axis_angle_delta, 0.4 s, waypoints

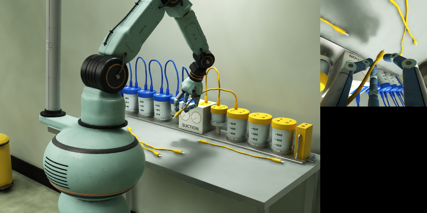R 497 63 146, -1 37 -93, -24 90 36, 20, tips 0 -10 147, 30 17 146, -8 5 147. Base. Camera -974 -1092 676, 72 64 -27, 66 -75 0

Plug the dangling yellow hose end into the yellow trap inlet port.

position: -0.6 0.9 -1.4; rotation: 0.47 0.85 0.22 4.7; thumb: 0.0 0.0 0.0; index: 0.0 0.0 0.0; middle: 0.0 0.0 0.0
